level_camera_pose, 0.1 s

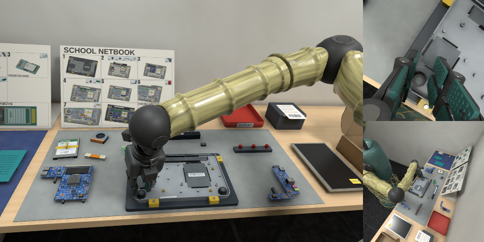R -68 490 476, -14 95 28, 91 1 42, 25. Camera 540, 4 52 85, 100 -8 0
R483622369486595528591501542025

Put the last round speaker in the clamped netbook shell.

R483617369486595528590501544025
